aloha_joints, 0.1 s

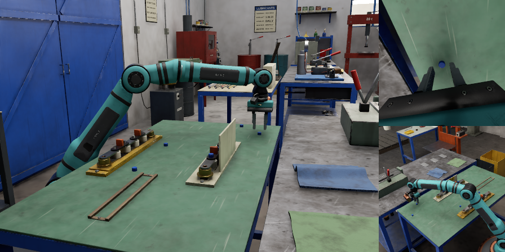R joints -30 31 65 0 83 -65, 844 448 39, 0 0 -100, -100 -9 0, 38. Base. Camera 1164 -1110 429, -38 89 -24, 92 39 -2
[-0.521, 0.548, 1.133, -0.005, 1.457, -1.140, 0.34, 0.000, 0.000, 0.000]

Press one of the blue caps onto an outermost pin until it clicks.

[-0.521, 0.552, 1.150, -0.005, 1.436, -1.139, 0.34, 0.000, 0.000, 0.000]
